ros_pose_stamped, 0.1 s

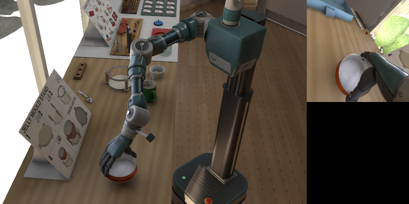R 698 83 83, 0 1 -100, 100 2 0, 96, tips 15 -24 117, 22 119 117, 5 115 120, -13 112 118, -28 108 100. Base. Camera 1177 898 1168, -48 -61 -63, -79 61 2
pose: {position: {x: 0.6976, y: 0.0833, z: 0.0832}, orientation: {x: -0.700, y: -0.715, z: -0.002, w: 0.003}}
gripper: {position: 0.0960}
thumb: {thumb_x: 0.0149, thumb_y: -0.0241, thumb_z: 0.1170}
index: {index_x: 0.0217, index_y: 0.1190, index_z: 0.1166}
middle: {middle_x: 0.0045, middle_y: 0.1149, middle_z: 0.1203}
ring: {ring_x: -0.0126, ring_y: 0.1121, ring_z: 0.1181}
little: {little_x: -0.0283, little_y: 0.1080, little_z: 0.0995}
base: {forward: 0.0000, left: 0.0000, turn_left: 0.000}

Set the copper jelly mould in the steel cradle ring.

pose: {position: {x: 0.6886, y: 0.0707, z: 0.1096}, orientation: {x: -0.702, y: -0.712, z: -0.001, w: 0.004}}
thumb: {thumb_x: 0.0130, thumb_y: -0.0070, thumb_z: 0.1230}
index: {index_x: 0.0205, index_y: 0.0975, index_z: 0.1242}
middle: {middle_x: 0.0046, middle_y: 0.1034, middle_z: 0.1231}
ring: {ring_x: -0.0126, ring_y: 0.1103, ring_z: 0.1189}
little: {little_x: -0.0283, little_y: 0.1078, little_z: 0.0996}
